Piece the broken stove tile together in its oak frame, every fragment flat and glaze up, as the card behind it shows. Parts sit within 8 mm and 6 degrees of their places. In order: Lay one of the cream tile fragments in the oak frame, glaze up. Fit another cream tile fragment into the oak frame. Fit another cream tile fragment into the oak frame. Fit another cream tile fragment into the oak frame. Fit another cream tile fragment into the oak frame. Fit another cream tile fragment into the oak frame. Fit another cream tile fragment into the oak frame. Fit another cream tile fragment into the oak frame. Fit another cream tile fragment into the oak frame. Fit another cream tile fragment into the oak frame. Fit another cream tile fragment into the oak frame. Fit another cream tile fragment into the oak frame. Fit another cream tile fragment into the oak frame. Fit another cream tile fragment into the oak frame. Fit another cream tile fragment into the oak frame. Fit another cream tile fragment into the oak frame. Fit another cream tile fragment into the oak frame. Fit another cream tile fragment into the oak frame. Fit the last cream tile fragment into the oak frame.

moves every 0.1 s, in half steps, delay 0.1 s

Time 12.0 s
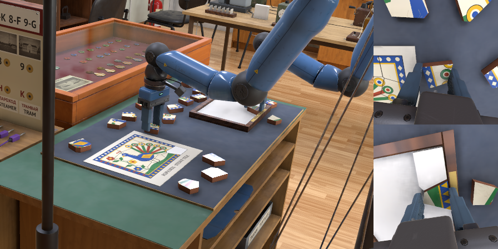C522 R574669709500600500591500459043e642624668 L488672650500600500559500581044e553617603

hold
R500500500500500500510
R500500500500500500507
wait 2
R500496500 L500496500
R500488500 L500488500
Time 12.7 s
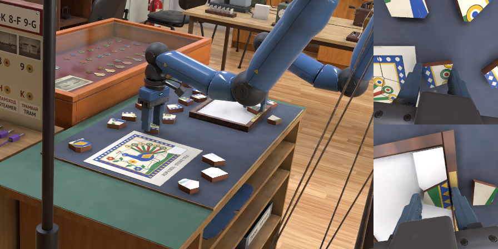C522 R574669709500600500591500459050e642624668 L488672650500600500559500581044e553617603

R504476501500502500500 L504474502500504500500
R512466502500504500500 L509458507500508500500
R533468506500508500500 L522454519500524500500
R563480512500516500500 L540462535498546500500
R591492516500522500500 L560476552498566500500
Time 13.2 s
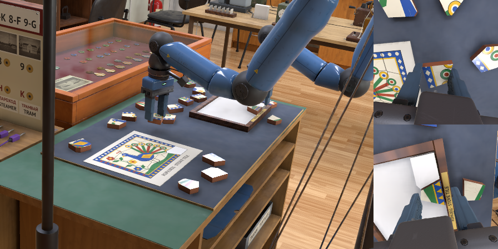C522 R579662710500600500589500454050e643624668 L491664653500600500569500572044e553617604

R611498518500526500500 L573488564500580500500
R611500518500528498500 L578496568500588498500
R599500517500526498500 L578500568500590498500
R573500513500518498500 L578500568500590500500
R541500507500510498500 L578500568502590500500
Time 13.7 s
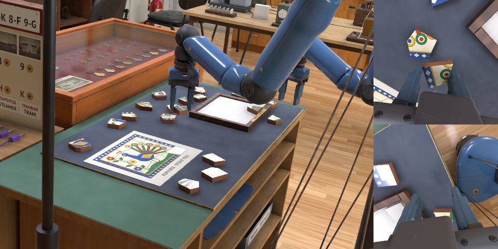C522 R606661714500600500575500434050e658627660 L511661671500600499600500502044e560618610

R520500505 L576500568500590498500
R506500503500502500500 L576500568500588498500
L578498568500588498500
R500500500 L578500568500590500500
L578500568502590500500
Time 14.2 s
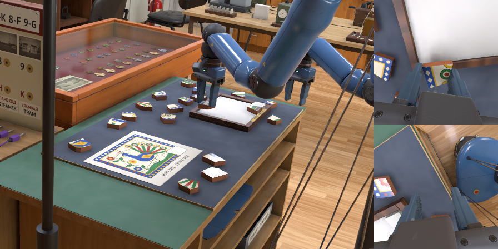C522 R610661715500600500573500432050e660627658 L532662690500600499567499426044e566616618

L578498568502588498500
L578498568500588498500
L578498568500590500500
L578498568502590500500
L578498568502590498500
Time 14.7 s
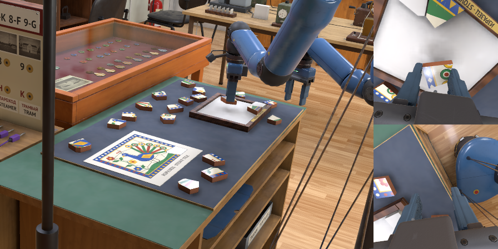C522 R610661715500600500573500432050e660627658 L554662709500600499487499401044e572610631

L573500564500584498500
L563502556500574500500
L547504542502556500500
L527504524502532500500
L511504509500514498500
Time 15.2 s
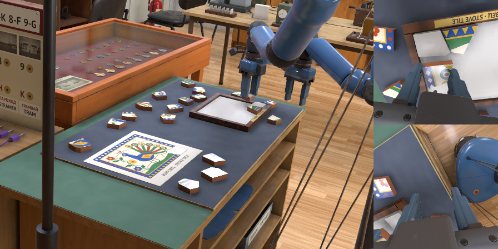C522 R610662715500600500573500432050e660627658 L571662724500600500429499430044e579600644

L502502502
hold
hold
hold
L500504502
L500508502500502500500
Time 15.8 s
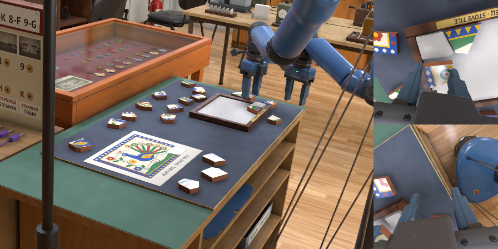C522 R610661715500600500573500432050e660627658 L571663725500600500426500432044e579598646

L500508502
L500510502
L500510500
L500508498
L502508498
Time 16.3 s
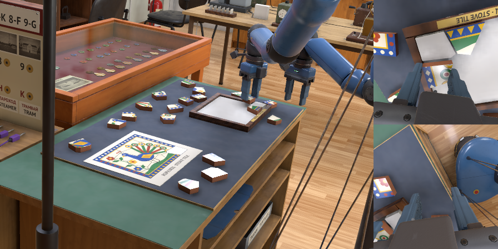C522 R610661715500600500573500432050e660627658 L571666725501600499426500433044e579597647

L502508498
L502508498502500498500
L502508500505500495500
L500508500507500493500
hold
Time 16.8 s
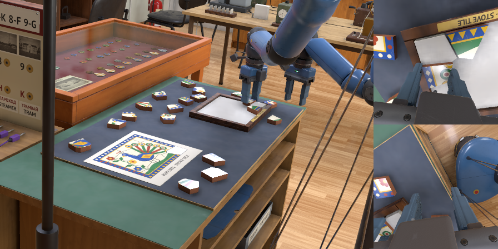C522 R610661715500600500573500432050e660627658 L572668725502600501426502433044e579598646

hold
hold
L500500500500500500510
L500500500500500500507
hold
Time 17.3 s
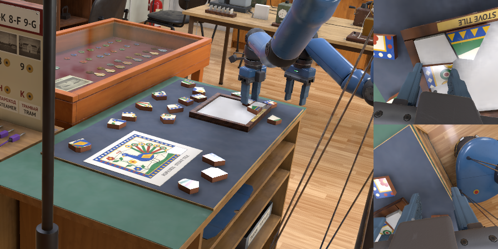C522 R610661715500600500573500432050e660627658 L572669725504600503426505433045e578599644

hold
hold
L500494498498500504500
R500500500500500500521 L498486498495500507500
R496500503500496500500 L497474496495496507500
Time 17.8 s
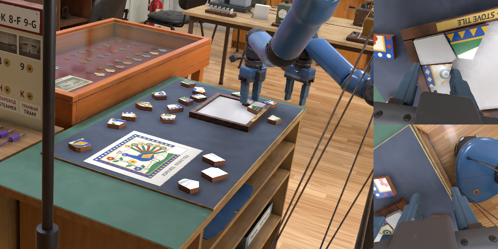C522 R610661715500600500573500432050e660627658 L572668725502600502426503433051e578599645

R489498509500488500500 L494464487498488504518
R471498524500470500500 L484472468498468500500
R450500544500448500500 L471486446498446500500
R434500558500430500500 L458496430500428500500
R423498569500418500500 L454500418500414500500
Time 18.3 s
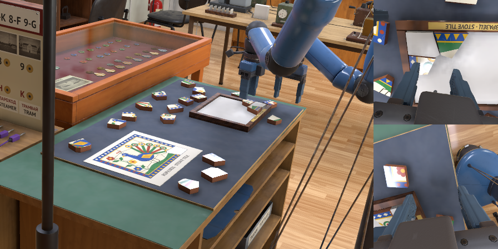C522 R602662723500600500590500457071e655626664 L567661716500600500450500414060e578605639

R416498574502414500500 L453500411500408500500
R416498574502414500500 L453500411500408500500
R418498572500414500500 L453500409498408500500
R420500572500412502500 L455502410498406500500
R425508567500420502500 L457502410498408500500
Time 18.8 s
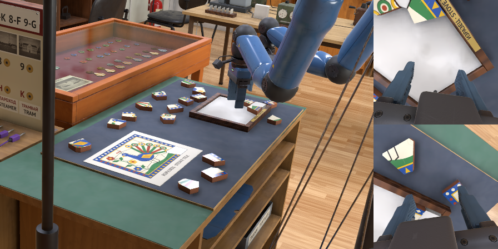C522 R580662743501600499593499536071e635619684 L554661692500600500533500406069e575618618

R436520558502432500500 L457500410498408500500
R457534539502452500500 L457500408500408500500
R477546519502474502500 L459500408500408500500
R491540507502490502500 L464500407498408500500
R498526502 L465500407498408500500
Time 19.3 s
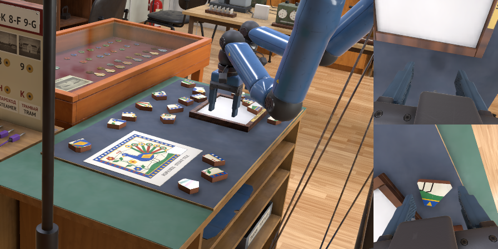C522 R567670754501600500567500574071e623609696 L542661667500600501594500465069e576624600

R500512500 L465500407498408500500
L465500409500408500500
R500500500500500500500 L467500407500408500500
L470500405498408500500
L472500406498408500500
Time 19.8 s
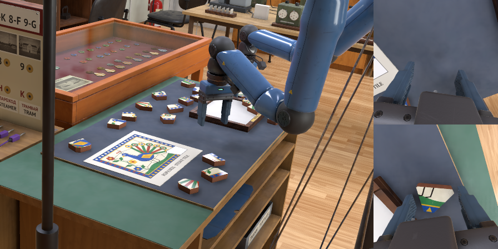C522 R567672754500600500567500574071e622608697 L533661641501600501586499550069e582627584

L474500406498408502500
L474500404498408502500
L476500404498408500500
L478500402498408500500
L478500402498408500500
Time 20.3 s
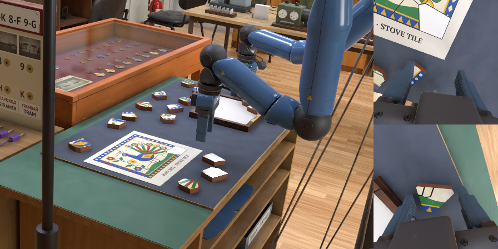C522 R567672754500600500567500574071e622608697 L526661615501600500516499599069e591627576

L480500403498408502500
L480500403498408502500
L482500401500410500500
L482500401500408500500
L482502401498408500500
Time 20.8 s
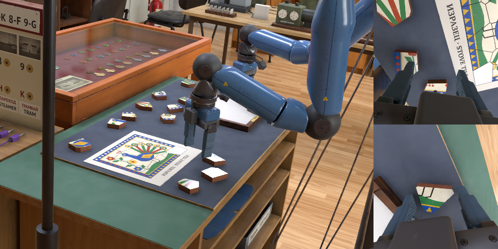C522 R567672754500600500567500574071e622608697 L522661588500600501435499576069e597626578

L482502401498410500500
L484510407498418500500
L486520422498428500500
L491534446498450500500
L496546469498474500500
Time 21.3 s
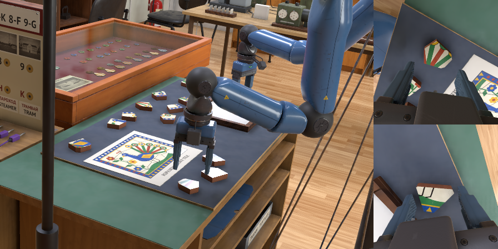C522 R567672754500600500567500574071e622608697 L518664564500600501400500509069e593627581

L498542488498490502500
L499526496
L498512500498500500500
hold
hold
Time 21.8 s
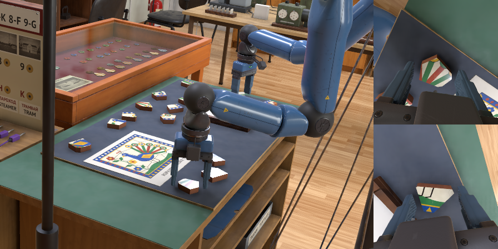C522 R567672754500600500567500574071e622608697 L517672562500600500400500501069e594626582

hold
R502498502500500500489
R504500502500500500460
R502500502500500500460
R500500500500500500460
R500498500500500500490
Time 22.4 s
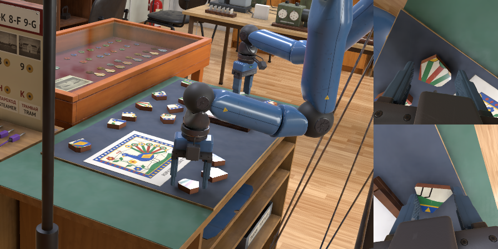C522 R567672754500600500567500574055e622608697 L517672562500600500400500501069e593626582

R500498500500500500490
R500490500500500500490
R500480498
R501466490500498500500
R501456478500492500500
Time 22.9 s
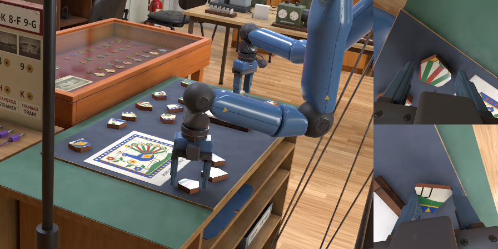C522 R567670754500600500567500574054e622608697 L517672562500600500400500501069e593626582

R502460452500480500500
R502470422500470500500
R503482396498460500500
R503494379498454500500
R504500375500452500500
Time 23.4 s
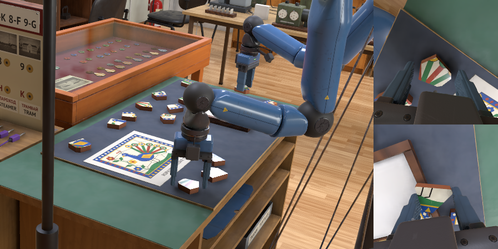C522 R567661738500600500549500587054e627615686 L517672562500600500400500501069e593626582

R504502377500452500500
R502504389498456500500
R502506407498464498500
R502506440498476500500
R502506468498488500500
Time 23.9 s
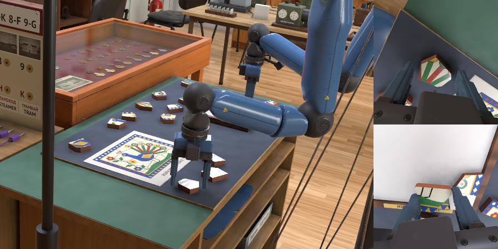C522 R568662707500600501509499600054e636623670 L517672562500600500400500501069e593626582

R500504488
L502500500
hold
hold
R500500500 L500500500500500500489
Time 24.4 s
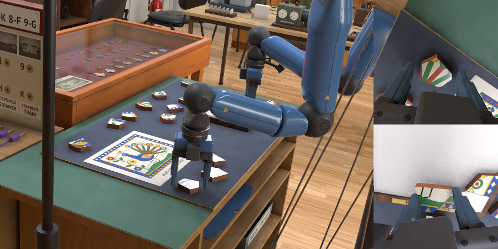C522 R568663703500600500504500600054e638623668 L517672562500600500400500501069e594626582

R502504500500498500500
R504508499 L498500502500500500460
R504510499 L498500502500500500460
R502510500 L500500502500500500490
R500510502 L500500500500500500490
R502508502 L500500500500500500490
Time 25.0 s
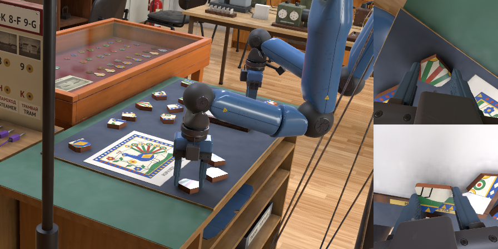C522 R569665703500600500503500600054e639623668 L517672562500600500400500501052e593626582

R502508502
R502508502
R502506500506500501500
R502506498514500500500
R502506498514500500500
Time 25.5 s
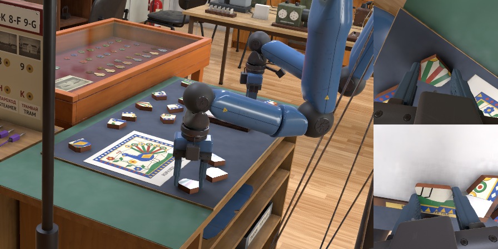C522 R569667703500600501503499600054e640624668 L517672562500600500400500501052e593626582

R500502498508500499500
hold
R500500500500500500500
hold
hold
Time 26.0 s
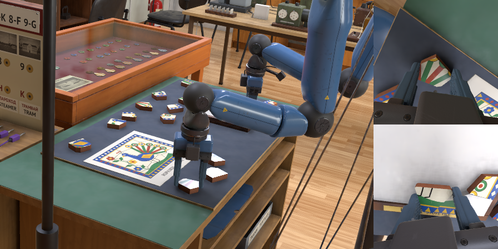C522 R569668703501600508503492600054e641624666 L517672562500600500400500501052e593626582

hold
R500500500500500500510
R500500500500500500507
hold
hold
R500496500496500499500 L500496500
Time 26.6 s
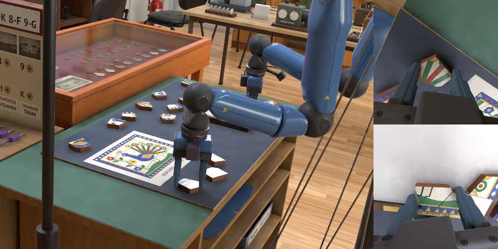C522 R569668703500600508503492600064e641624666 L517672562500600500400500501052e594626582

R501488496488500500500 L500488500
R502480498484502502500 L501476504500504500500
R509470507490504501500 L502460512500508500500
R525470525498510500500 L506454535500520500500
R548480550500518500500 L511460568502540500500
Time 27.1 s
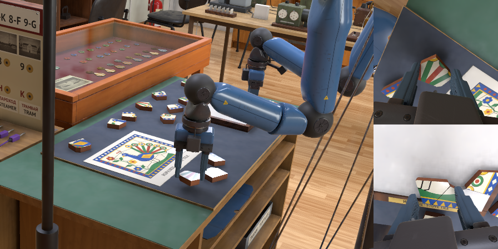C522 R571663704500600500505500600061e640624668 L517666564500600499400500506052e593627582

R569492573500528500500 L518474597502556500500
R585498591500536500500 L521488620500570500500
R592500600500538500500 L523498632500578500500
R594500603500540498500 L525500636502580498500
R591500596502538498500 L525500636502580498500
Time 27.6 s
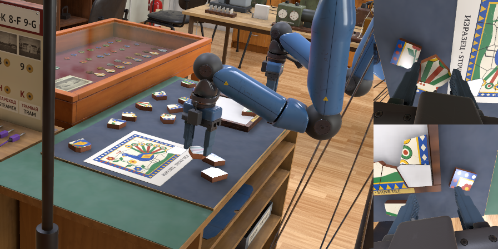C522 R592661727499600499535501594061e646624671 L523661594500600499422500562052e597626578

R580500587502532498500 L527500635502580500500
R560498566500526498500 L531500635502580498500
R535498541500516498500 L533500635502580498500
R516500520502506500500 L533500633502580498500
R505500507502502500500 L538500632502582498500
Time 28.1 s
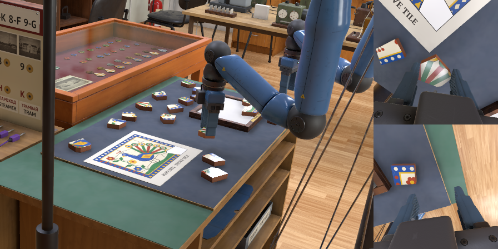C522 R608661744500600499556501583061e648623678 L531661631500600499486501599052e588627578

L540500630502580498500
L544500631502580500500
L546498631502580500500
L548498631502582498500
L550500629500582498500
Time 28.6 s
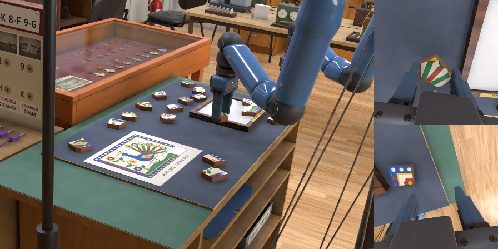C522 R608661745500600500557500582061e648623678 L542661666500600500558501581052e577625595

L552500628500580500500
L554498628502580500500
L557498626502580498500
L555498620502576498500
L549502607502568500500
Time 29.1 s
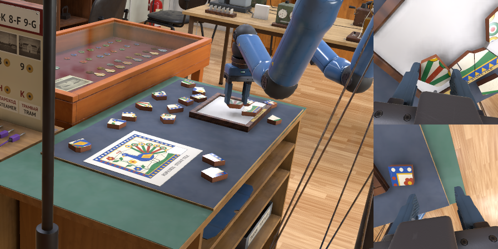C522 R608661745500600500557500582061e648623678 L557662700500600499598500519052e575616621

L538504583502552500500
L522504549502532500500
L509502521502516500500
L501502506
hold
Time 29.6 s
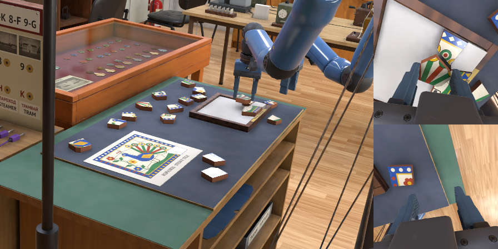C522 R608662745500600500557500582061e648623678 L565663716500600500599500485052e577607636

hold
hold
hold
hold
L500502500500498500500
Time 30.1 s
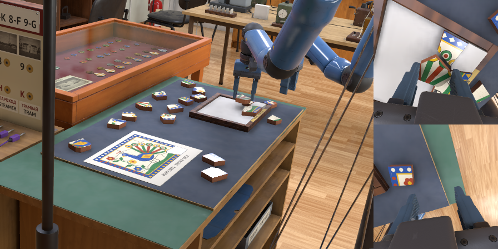C522 R608661745500600500557500582061e648623678 L565663716500600500599500485052e577606637

L498506502
L498510502500498500500
L500510500
L502510500
L506508499
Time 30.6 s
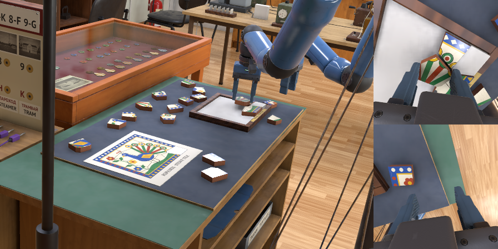C522 R608661745500600500557500582061e648623678 L564665716500600500599500486052e577606637

L506508499
L506508499
L504506499499500494500
L500506500498500486500
L498506500500500486500
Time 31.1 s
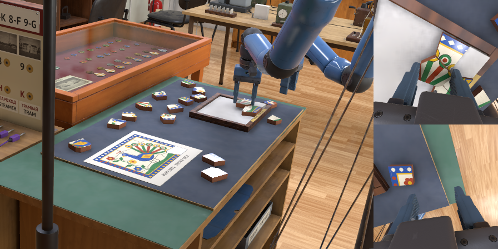C522 R608661745500600500557500582061e648623678 L565667716503600499599497486052e577606637

hold
hold
L502498500
hold
L500500500500500500510
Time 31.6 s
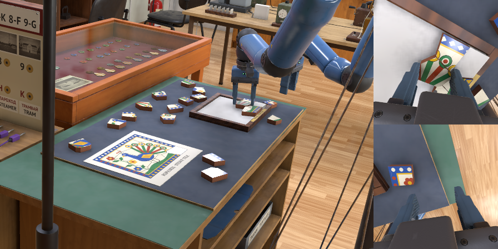C522 R608661745500600500557500582061e648623678 L565668716507600500599493486052e575605638

L500500500500500500506
hold
hold
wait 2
L500498498
L498492500501500508500
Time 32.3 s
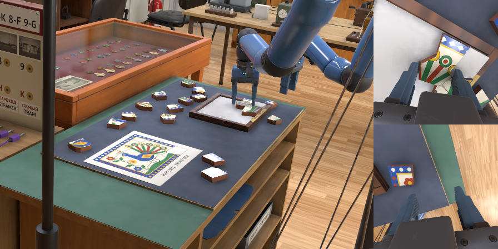C522 R608661745500600500557500582061e648623678 L565668716507600500599493486058e575605638

L494484499500500516500
L491472493500496512500
L480466483501488504506
L454476462500474500500
L429490439498458498500
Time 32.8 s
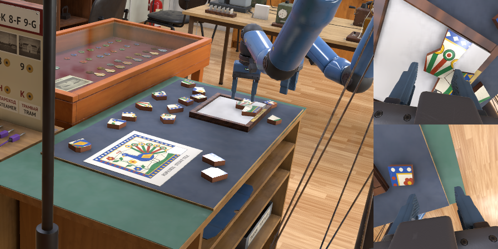C522 R609661745500600500557500582061e648623678 L563663714500600501600501490058e576607635

L411498422500446500500
L402500413500440500500
L399500408500438500500
L397498408500438500500
L397500408498438500500
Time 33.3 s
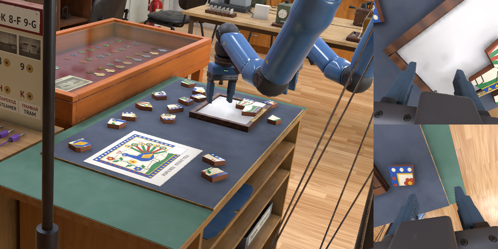C522 R608661745500600500557500582061e648623678 L539661693500600501592500540064e569616620

L397500408498438500500
L397500410498438502500
L397500410498438502500
L395500410500438500500
L395500408500438500500
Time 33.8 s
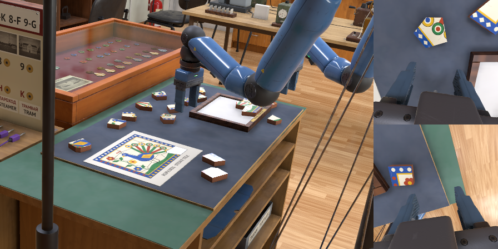C522 R608661745500600500557500582061e648623678 L511661668500600500554500584064e561619609

L397500410500438502500
L397498410498438502500
L397498410498438500500
L395500410500438502500
L397500408500438502500
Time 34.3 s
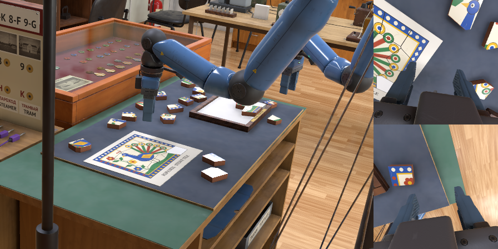C522 R608661745500600500557500582061e648623678 L482661643501600500496500600064e549616602

L397498408500438502500
L395498410500438502500
L398502412500440500500
L409510422500446500500
L425522438498456502500
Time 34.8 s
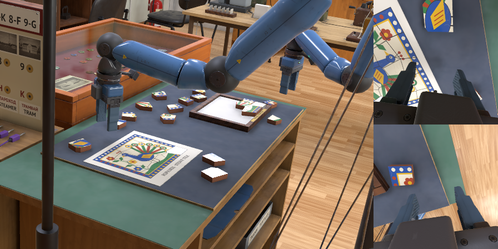C522 R608661745500600500557500582061e648623678 L454662618501600501441500581064e530606596

L451538459498470502500
L476546481500486502500
L492536497500496502500
L500520502
L500508502
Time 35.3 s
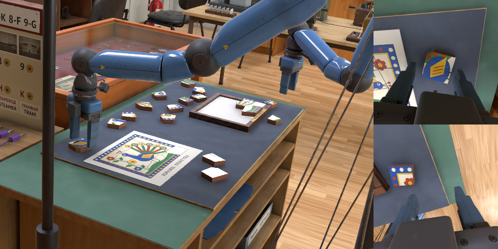C522 R608661745500600500557500582061e648623678 L442671608500600500423500564064e519596593

hold
hold
hold
L502500500500500500460
L502498500500500500460
L500498500500500500460
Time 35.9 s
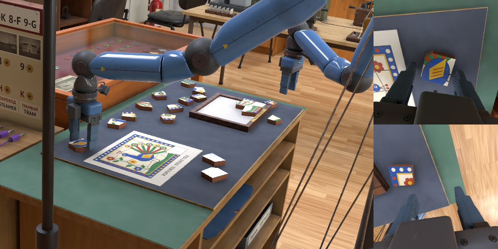C522 R608661745500600500557500582061e648623678 L442672608500600500423500564064e519596593

hold
hold
L500500500500500500460
L500500500500500500490
L500500500500500500490
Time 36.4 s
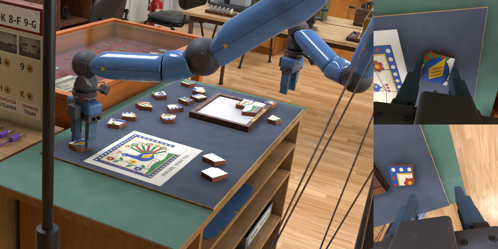C522 R608661745500600500557500582061e648623678 L442672608500600500423500564046e519596593

L500498500500500500490
L500490500
L502480502
L507466507500506500500
L522456517500514500500
L548458536500530500500
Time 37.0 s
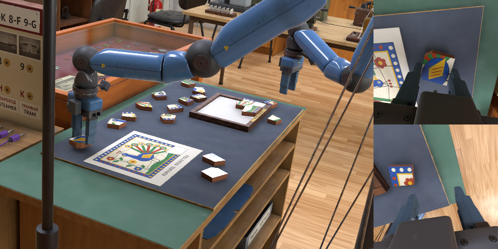C522 R608661745500600500557500582061e648623678 L442668609500600500424500565046e520598593

L571468557500548500500
L593484574500562498500
L606496586500572498500
L610502589500576498500
L610502589500574500500
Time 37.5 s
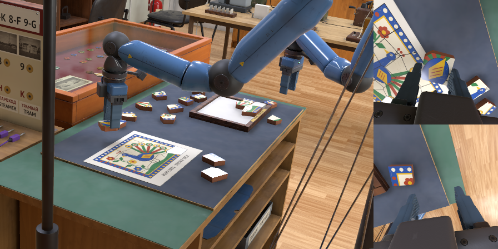C522 R608661745500600500557500582061e648623678 L463661625500600500463500593046e538611597

L610500589500574500500
L609500591500576498500
L607500590500576498500
L609502591500574498500
L610502589500574500500
